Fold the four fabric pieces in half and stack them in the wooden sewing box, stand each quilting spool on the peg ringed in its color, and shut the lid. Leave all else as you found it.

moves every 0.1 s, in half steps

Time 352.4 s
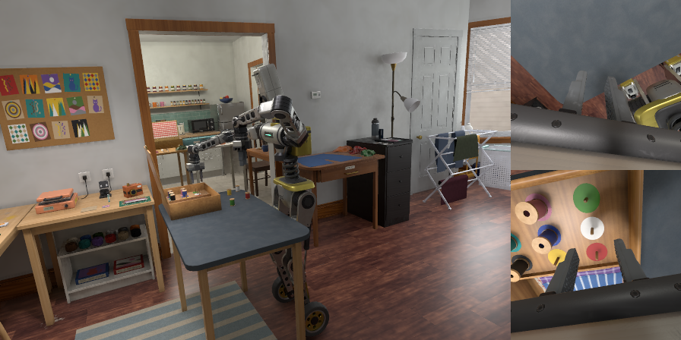C512 R396619747500600500588500547048e450551793 L479574636500600500536500593026e527504585

R579500536
R579500536
R579502534
R579506534
R579512536
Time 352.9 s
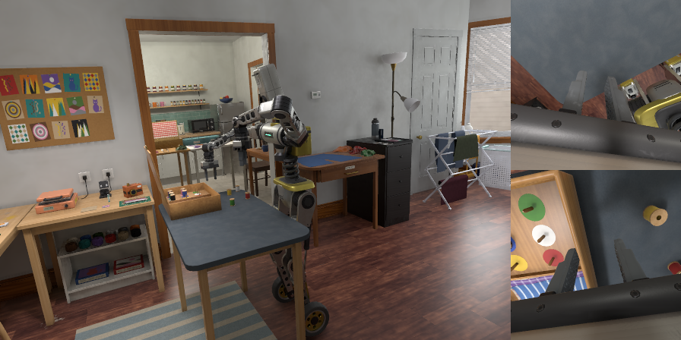C512 R416619755500600500588500547048e466548808 L479574636500600500536500593026e527504585

R579522536
R575532533
R569540529
R560550525
R550560521
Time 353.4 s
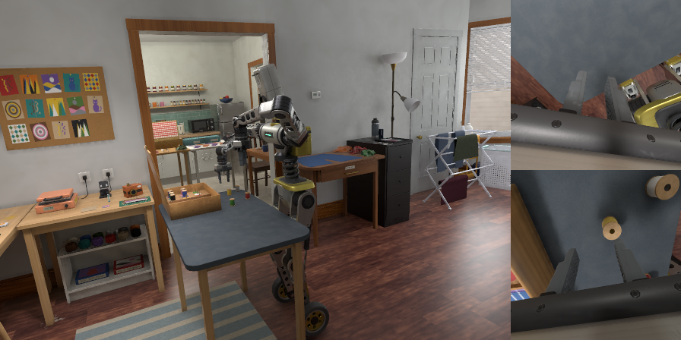C512 R436627764500600500588500547048e479544816 L479574636500600500536500593026e527504585

R534564515
R518564508
R506554504
R502538500
R500518500
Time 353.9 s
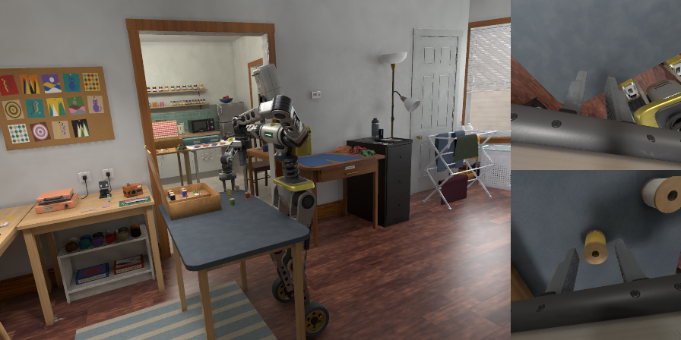C512 R443644767501600500588499547048e477547814 L479574636500600500536500593026e527504585

R500504500
hold
R500500500
R500500500500500500492
hold
hold
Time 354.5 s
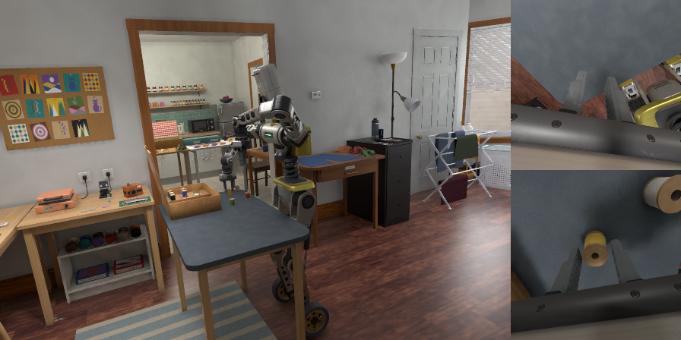C512 R443645767501600500588499547040e476547814 L479574636500600500536500593026e527504585

hold
R500500500500500500495
hold
R500500500500500500494
hold
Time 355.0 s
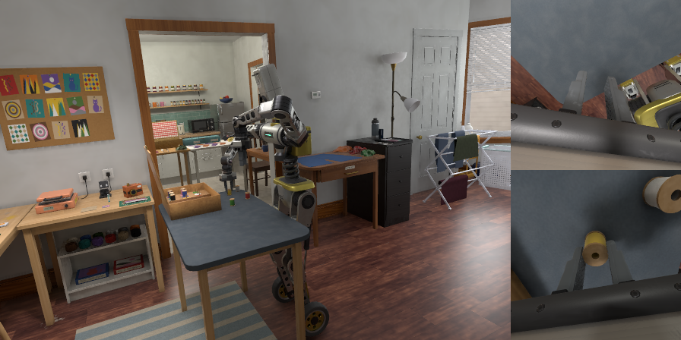C512 R443645767501600500588500547029e476547814 L479574636500600500536500593026e527504585

R500500502500500500490
R500500500500500500491
R500500500
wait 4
R498486500
R498468500
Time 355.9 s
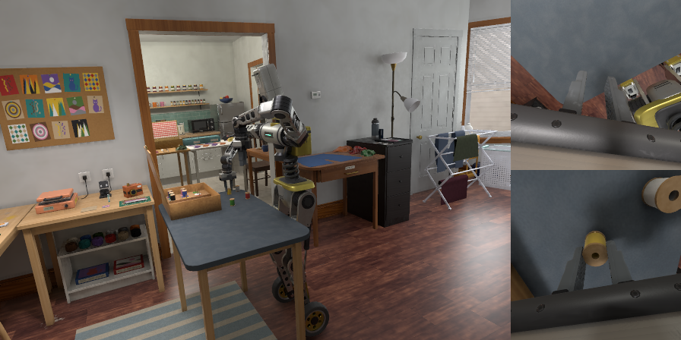C512 R443643767500600500588500547028e477547815 L479574636500600500536500593026e527504585

R494450496
R490440492
R478432486
R464428477
R457436471
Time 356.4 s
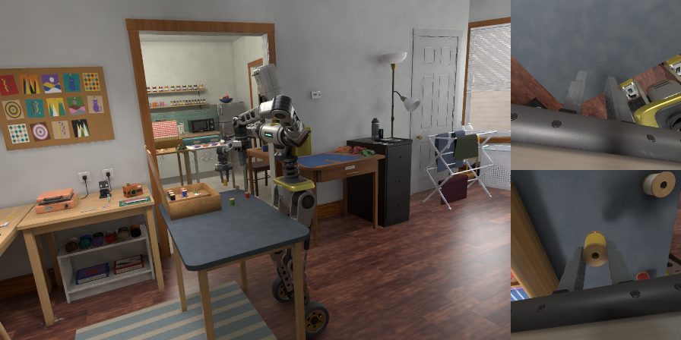C512 R436625763500600500588500547028e479544816 L479574636500600500536500593026e527504585

R451448467
R443458459
R435464455e439510467
R431476453e437506461
R431486453500500502500
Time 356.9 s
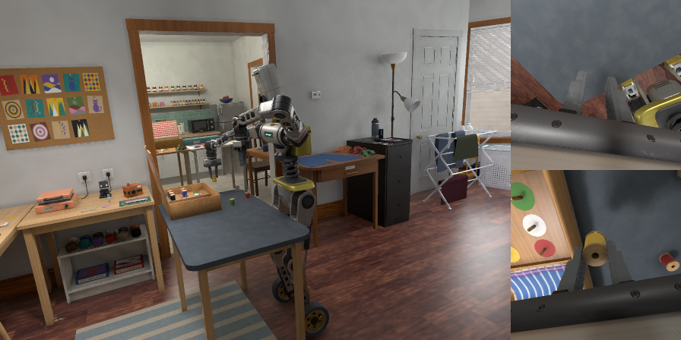C512 R419615751501600500588499547028e465547808 L479574636500600500536500593026e527504585

R431494453
R429496453
R429496453
R429498453
R429500453
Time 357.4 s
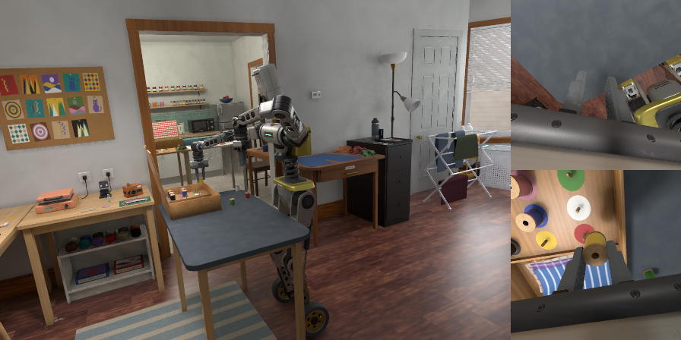C512 R400614738501600500588499547028e450550792 L479574636499600500536500593026e527504585

R427504453
R427510455e457504425
R431518457
R443524463
R457532473
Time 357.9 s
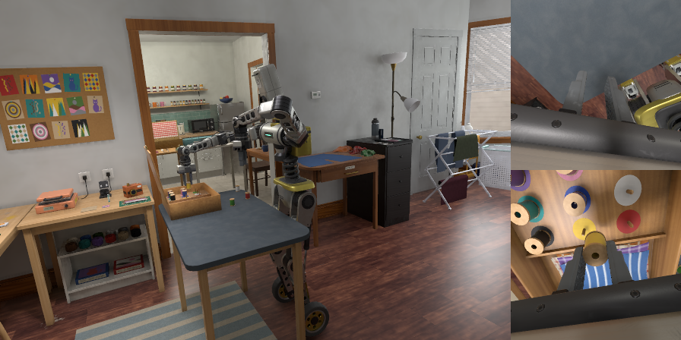C512 R382619726501600500588499547028e439553771 L479574636499600500536500593026e527504585

R470536483
R480534490
R490520496
hold
hold
hold
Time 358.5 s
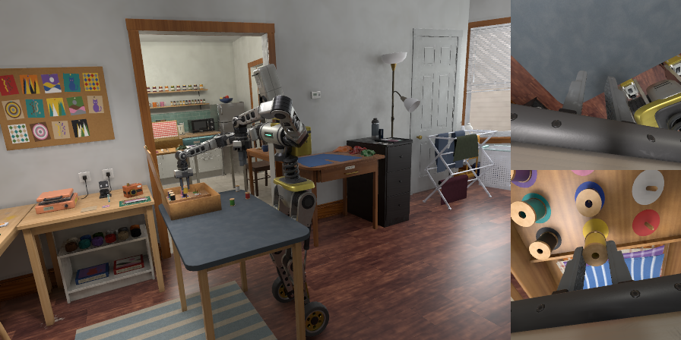C512 R378624724500600500588500547028e437556764 L479574636500600500536500593026e527504585

R500500500
R500502500
R500506500
R500510500
R502510500
R502512500
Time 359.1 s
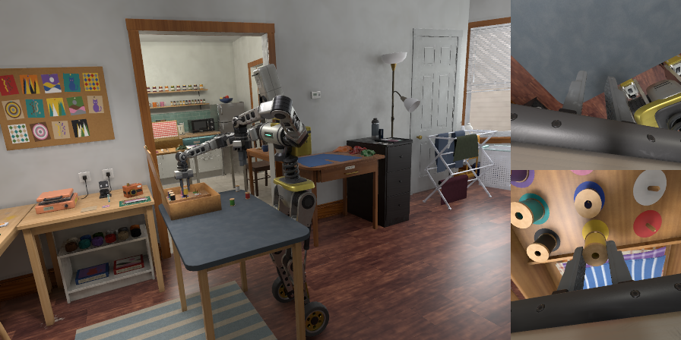C512 R378626724500600500588500547028e437557764 L479574636500600500536500593026e527504585

R500512502
R500512500
R500510500
R500510500
R500510500
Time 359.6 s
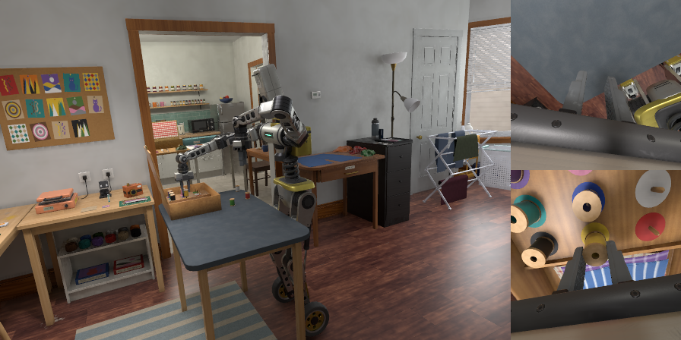C512 R379629724500600500588500547028e437558763 L479574636500600500536500593026e527504585

R500512500
R500512500
R500510500
R500510500
R500510500
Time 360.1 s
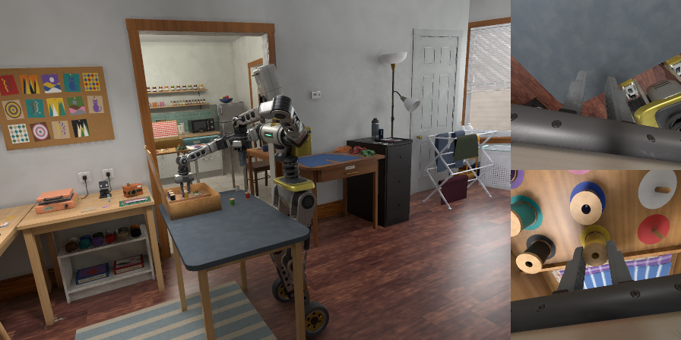C512 R379633724500600500588500547028e437559762 L479574636500600500536500593026e527504585

R500506500
hold
hold
R500500500500500500510
R500500500500500500505
hold
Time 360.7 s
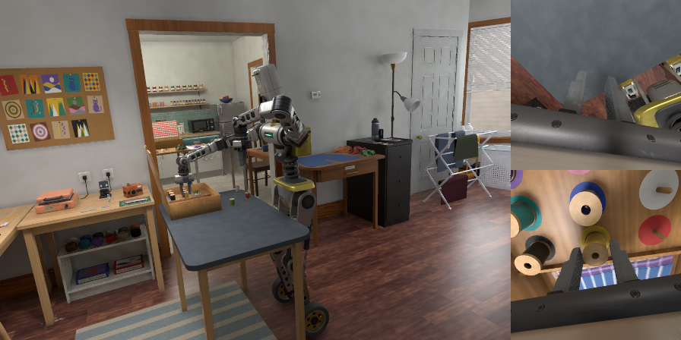C512 R379633724500600500588500547033e437560762 L479574636500600500536500593026e527504585

hold
R500500500500500500505
hold
hold
hold
R500496500
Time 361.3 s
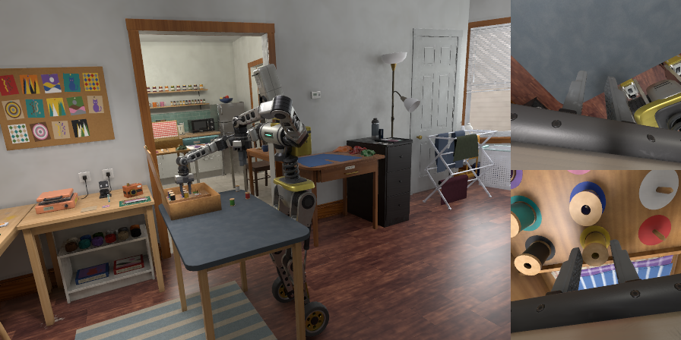C512 R379633724500600500588500547038e437560762 L479574636500600500536500593026e527504585

R500488500
R500478500
R502472500
R504470500
R508472498
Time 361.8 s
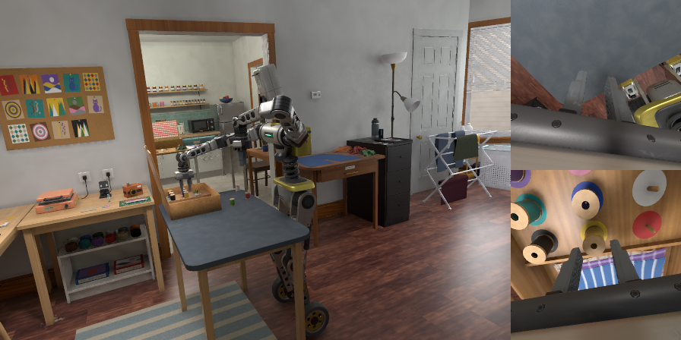C512 R379627724500600500588500547038e437557764 L479574636500600500536500593026e527504585

R508476498
R506488500
hold
hold
R502500500500500500510
R514494498
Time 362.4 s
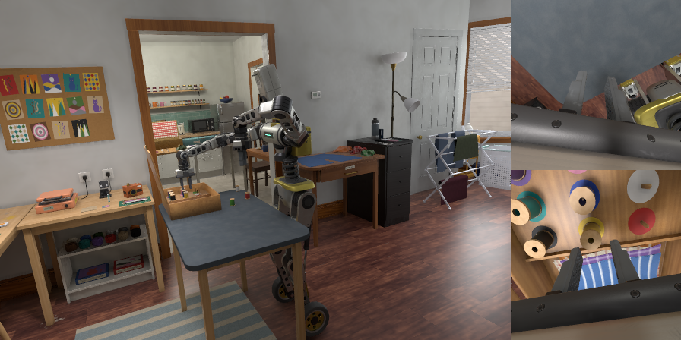C512 R380624724500600500588500547038e438556766 L479574636500600500536500593026e527504585

R530488497500502500500
R546482497
R562480495500504500500
R574484491
R582492488500502498500
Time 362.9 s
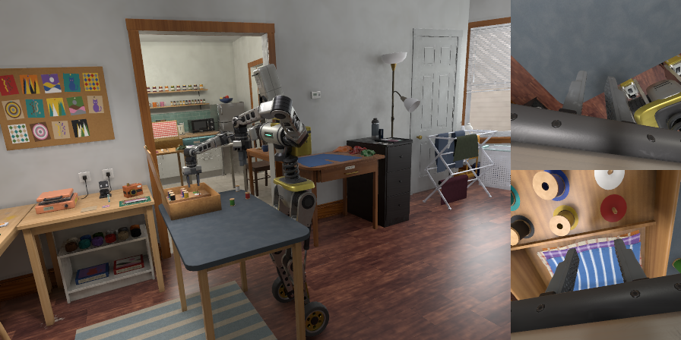C512 R395620722499600500589501545048e441553777 L479574636500600500536500593026e527504585

R586498488
R588500486
R590500484
R588500484
R588500484e508496514
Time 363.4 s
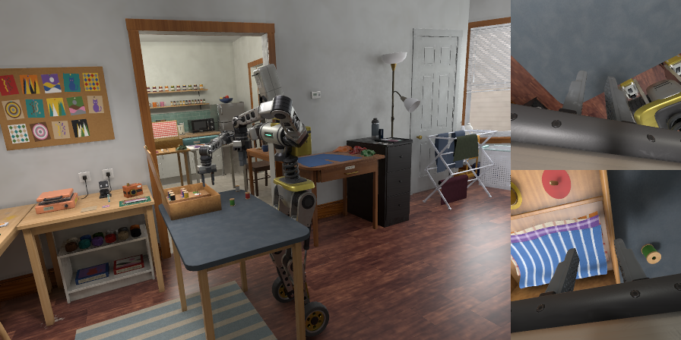C512 R419619718500600500590500544048e445553785 L479574636500600500536500593026e527504585

R586502482e502496502
R582502480
R580508480
R578524478
R576542477
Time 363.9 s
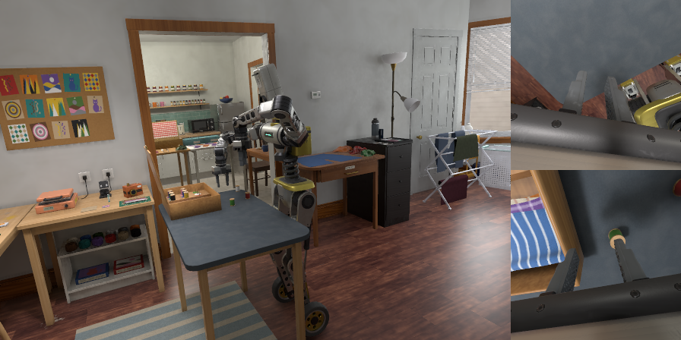C512 R442622713500600500590500544048e445555784 L479574636500600500536500593026e527504585

R560558481
R540568485
R522572492
R510570496
R504556498500500500500
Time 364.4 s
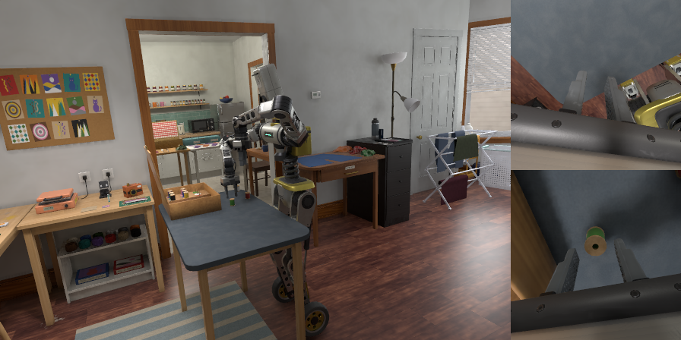C512 R453640710500600500590500544048e445565779 L479574636500600500536500593026e527504585

R500538500
R500520500
hold
hold
hold
R500500500500500500492
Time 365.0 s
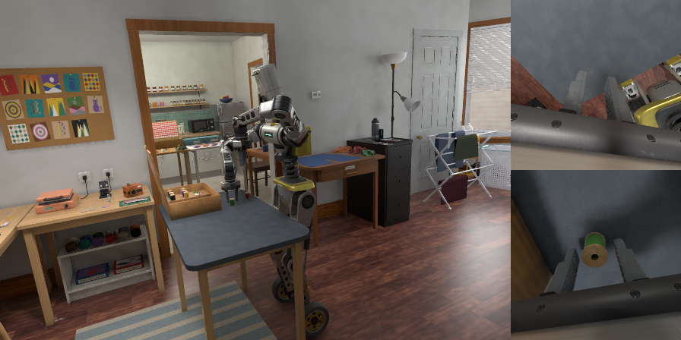C512 R453645710500600500590500544048e445568778 L479574636500600500536500593026e527504585

hold
hold
hold
R500500500500500500495
hold
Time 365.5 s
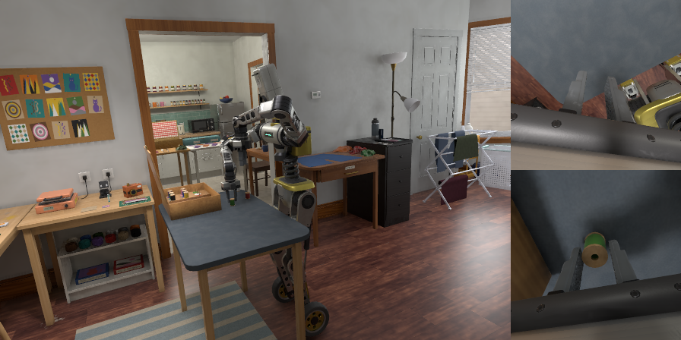C512 R453645710500600500590500544035e445568778 L479574636500600500536500593026e527504585

R500500500500500500494
hold
R500500500500500500497
hold
R500500500500500500490
hold
